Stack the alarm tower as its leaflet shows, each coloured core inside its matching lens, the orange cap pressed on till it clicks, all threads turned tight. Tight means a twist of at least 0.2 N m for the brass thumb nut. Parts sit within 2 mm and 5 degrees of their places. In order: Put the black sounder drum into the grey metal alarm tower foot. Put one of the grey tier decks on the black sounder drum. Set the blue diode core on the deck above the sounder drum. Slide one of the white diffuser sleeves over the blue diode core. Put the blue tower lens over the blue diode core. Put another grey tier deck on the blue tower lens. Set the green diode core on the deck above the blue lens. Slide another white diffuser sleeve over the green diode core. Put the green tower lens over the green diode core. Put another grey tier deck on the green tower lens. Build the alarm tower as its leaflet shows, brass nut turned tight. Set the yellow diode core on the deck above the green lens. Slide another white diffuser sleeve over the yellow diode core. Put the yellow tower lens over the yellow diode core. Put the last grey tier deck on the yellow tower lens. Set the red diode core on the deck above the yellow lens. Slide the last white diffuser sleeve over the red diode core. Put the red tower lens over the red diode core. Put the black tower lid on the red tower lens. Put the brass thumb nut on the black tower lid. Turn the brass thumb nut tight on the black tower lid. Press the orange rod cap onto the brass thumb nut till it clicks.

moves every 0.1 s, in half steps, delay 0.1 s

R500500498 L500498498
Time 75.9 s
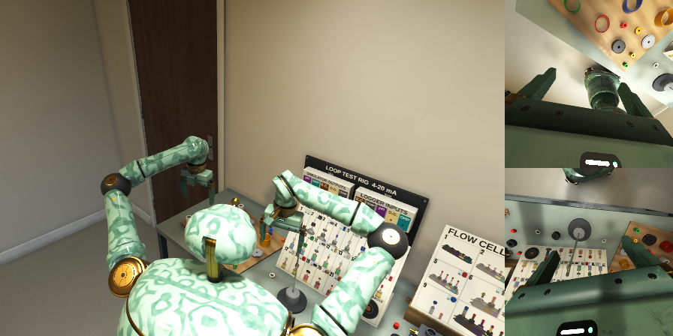C527 R528663435500600501408500539110e587621394 L453664498500600500592500462110e394632464

R500496498 L500496498
R500486498e498490496 L500486498e499480492
R498476496e495478492 L500474496e499464486
R498466494502500500500e493466490 L498462494502500500500e501454484
R498456496e491458487 L498456496e501450484
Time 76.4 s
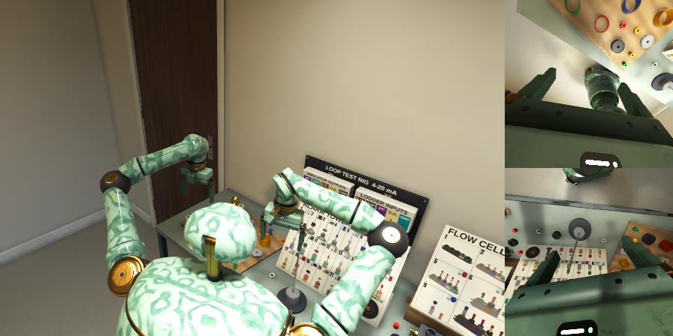C527 R528660435500600501408500539110e586618393 L453661498500600500592500462110e394628462

R500448498e489452485 L500450498e505446484
R500446498e487450485 L500446498e507444484
R500452498e489454487 L500450498e505450486
R498456498e489456489 L500456498e505454488
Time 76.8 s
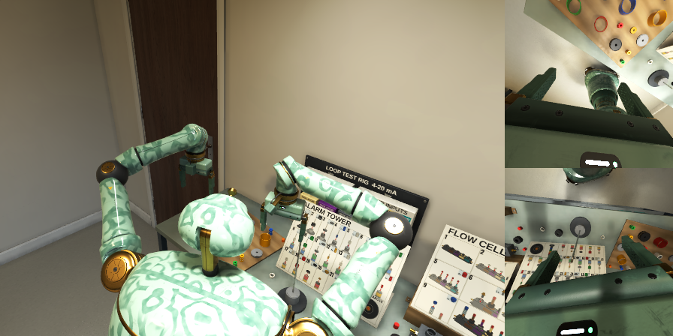C527 R528650435500600501408499539110e584609390 L453651497500600501593500462110e395616459

R500460500e491460491 L500462500e503458490
R500460500e491458491 L500460500e503456490
R500458498e491456491 L500456500e505454490
R500454498e491454489 L500454498e505452490
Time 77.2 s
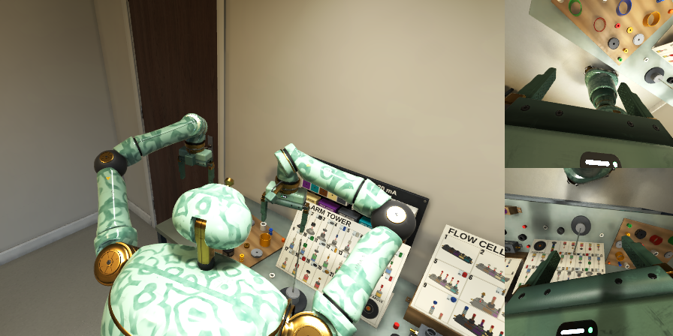C527 R528641435500600501408499539110e582600388 L453642497500600501593500462110e396607456

R500454500e491454489 L500454498e505454490
R500458500e491456491 L500458500e503456492
R500456500e491454491 L500456500e505454490
R500454500e491454491 L500454500e505454490
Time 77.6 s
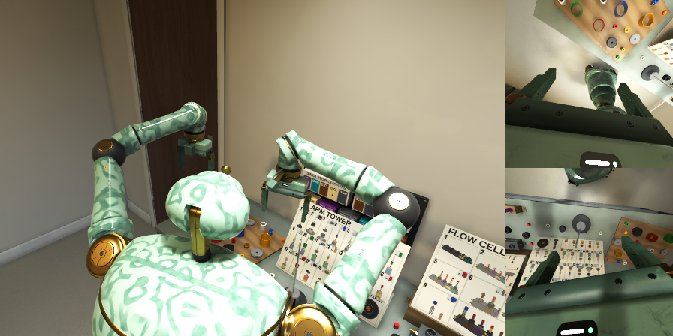C527 R528632434500600501408499539110e580590386 L453633497500600501593500462110e398597454

R500454498e491454491 L500454498e505454492
R500458498e492456493 L500458498e505458492
R500460500e492458495 L500460500e506460494
R500460500e494460494 L500460500e506460494
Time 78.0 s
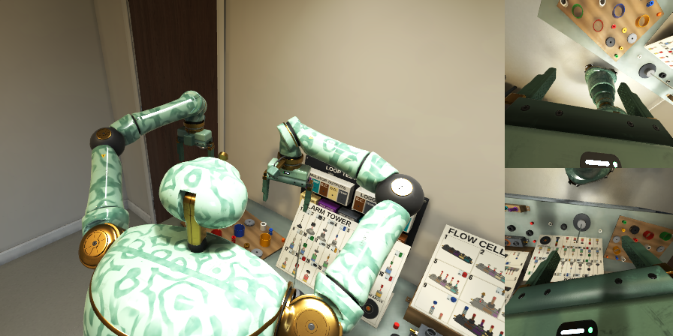C527 R528622434500600501408499539110e578580384 L453623497500600501593500462110e399587452

R500460500e494458494 L500460500e506458494
R500460500e494458494 L500460500e506458494
R500458500e494458494 L500460500e506460496
R500462500e494460496 L502464500500500500500e506462496
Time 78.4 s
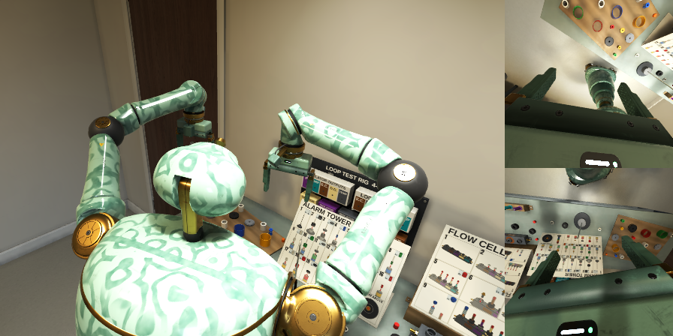C527 R528614435500600501408499539110e577572383 L453615497500600501593500462110e400579451

R502470500e498464498 L502472500e504466498
R502482500e498476498 L500482500e500478502
Le500490500
R500500500498500500500
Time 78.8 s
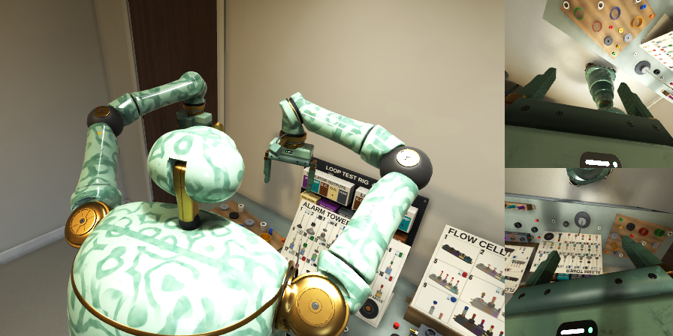C527 R528608435500600501408499539110e576564382 L453609497500600501593500462110e401572451

hold
L500496500
hold
hold
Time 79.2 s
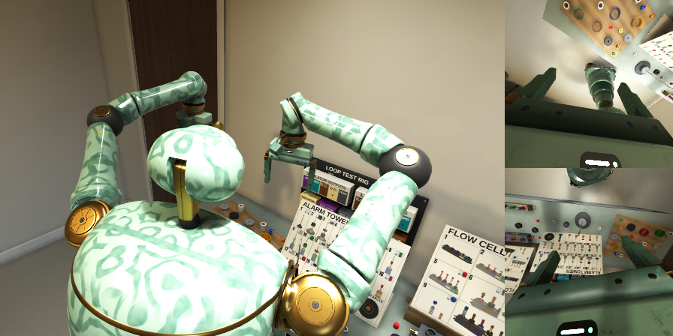C527 R528608435500600500408500539110e576564382 L453609498500600501593500462110e401572451

R498498500
R494500500500500504500
R490504501501500508500
R486506501501498510500
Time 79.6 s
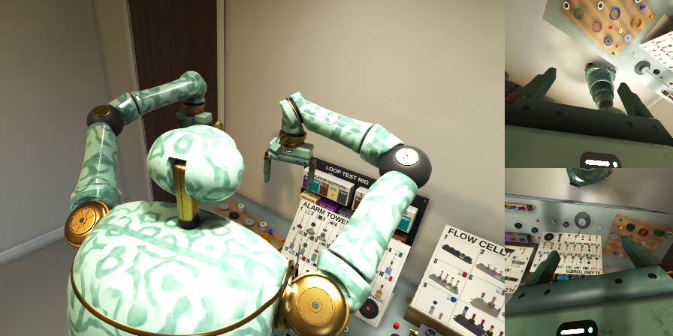C527 R528608435499600500408499539110e576565382 L453609498500600501593500462110e401572451

R482508501501498514500
R476508502501498520500
R472510502500500524500
R468508502500500528500
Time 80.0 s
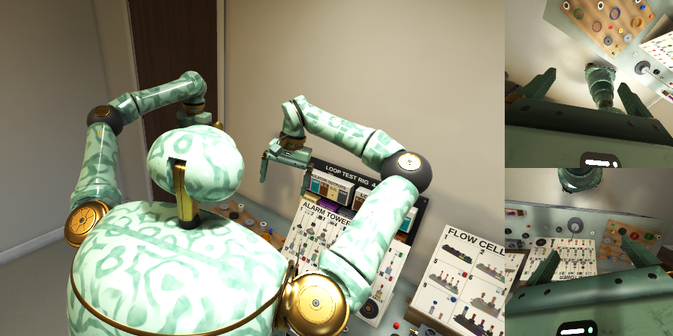C527 R524610436489599501408489538110e579569383 L453609498500600501593500462110e401572451

R466508502500502530500e523550513
R464504502498502534500
R464500502499504540500
R466496504499508544500
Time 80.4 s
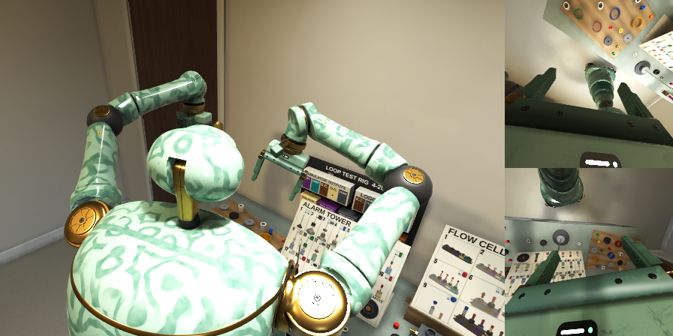C527 R517611437468595500413470538110e583578386 L453609498500600501593500462110e401572451

R468490504497510546500e528574502
R474482506495512550500e528582500
R480476507493516553500e528584492
R491472511493520555500e527584484
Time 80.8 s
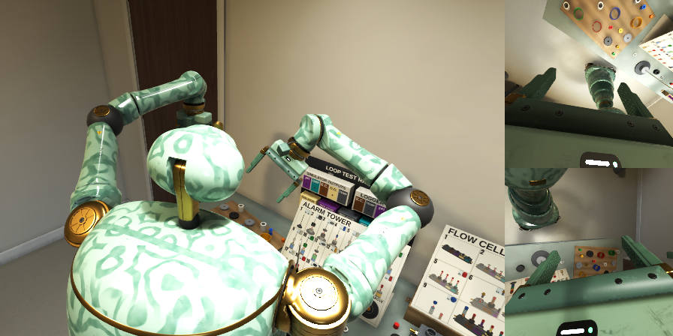C527 R511609438438579502430444545110e589593386 L453609498500600501593500462110e401572451

R501466512492522559500e527586476
R517460515490526561500e522588473
R533458518488528561500e522590463
R549458521486532563500e519590455
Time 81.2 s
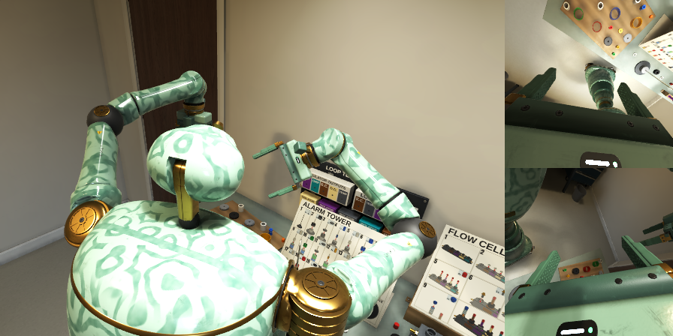C527 R511602441413548510466425557110e594610382 L453609498500600501593500462110e401572451

R568460522484534563500e517586445
R585464521482536563500e512584437
R603468519480540563500e510578429
R619476516478542564500e507574423
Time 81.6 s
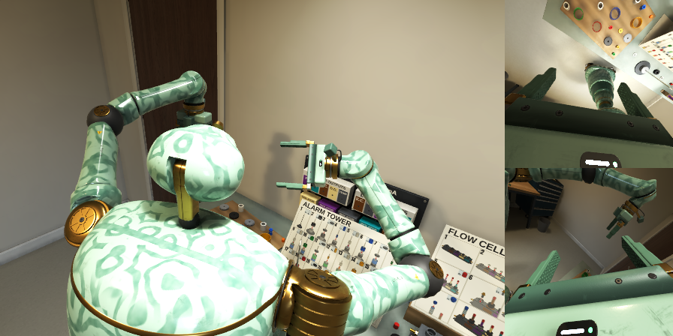C527 R525594445405508530516428568110e598628371 L453609498500600501593500462110e401572451

R633484510478542562500e505564418
R642492501480542559500e502554412
R650496492480542557500e498544408
R653502482482542557500e496534406
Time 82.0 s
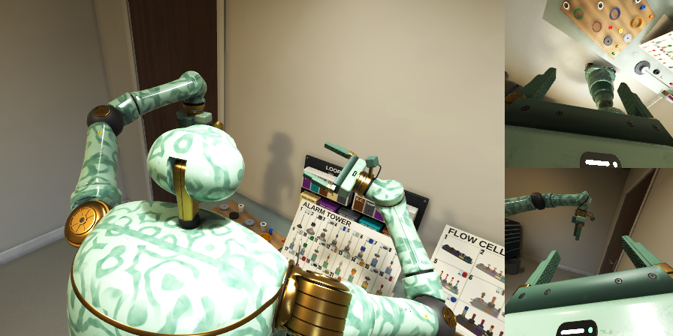C527 R552591447422475558563457565110e599642353 L453609498500600501593500462110e401572451

R655506472483542555500e494524404
R650510462483542551500e494514406
R639510455485540547500e492504410
R631508450489540545500e493494414
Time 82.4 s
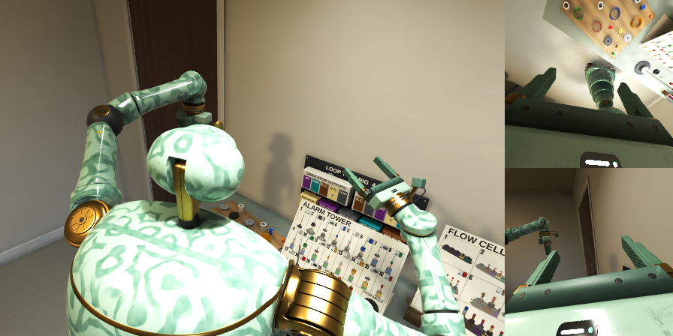C527 R584592442457460581589495545110e598647333 L453609498500600501593500462110e401572451

R623506446493540541500
R621506442494542536500
R624506438496548530500
R636516429496562526500
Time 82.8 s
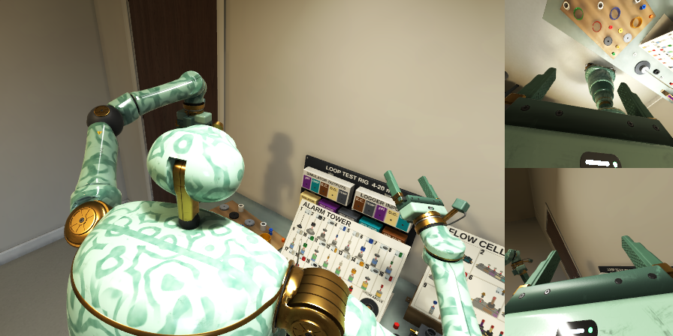C527 R611594431494459591595525518110e596645316 L453609498500600501593500462110e401572451

R643532417491574521500e478490441
R642552407483578515500e475500450
R636574397471576514500e473506458
R625584386463574514500e475504461
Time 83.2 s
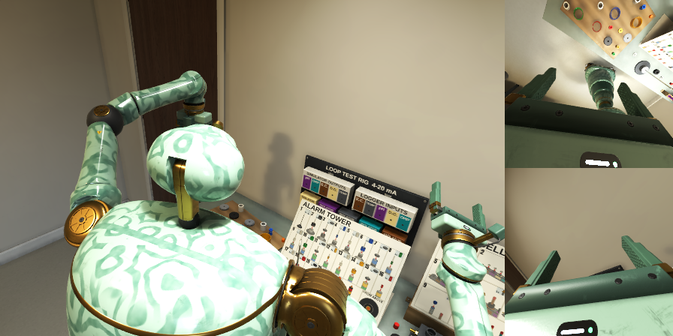C527 R639600414543467584587539471110e592642304 L453609498500600501593500462110e401572451

R608588379457568519500e476504465
R592586372457562525500e480500469
R578582369458554529500e484496473
R562574370460548533500e489492479
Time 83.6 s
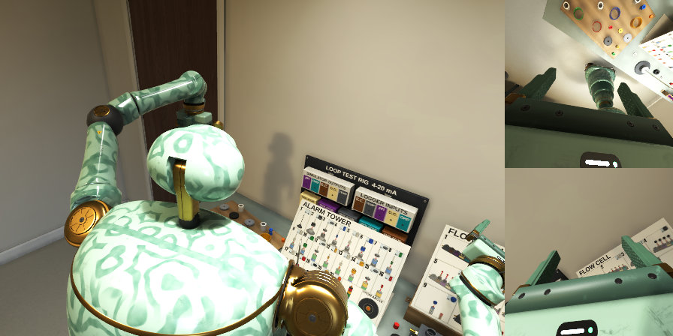C527 R663617390581496559557533425110e587642296 L453609498500600501593500462110e401572451

R548564375466542534500e491490483
R534554380472538536500e495488486
R521546388476534538500
R511538397478530537500
